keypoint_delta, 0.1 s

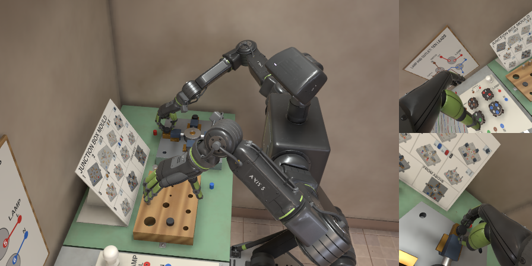R -111 1078 1350, 0 100 0, -100 0 10, 23, tips 15 28 124, 24 67 125, 6 66 126, -10 40 66, -22 39 59. L -38 702 631, 0 100 0, 100 0 -9, 96, tips 15 12 123, 21 -106 124, 4 -106 125, -13 -107 122, -28 -104 102. Base. Camera 1173, 2 63 77, 100 -3 0

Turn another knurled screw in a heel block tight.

R500501500480500493520500506t503522492i499486497m499487495r500500497l501500498 L500500500500500500500500500 B500500500
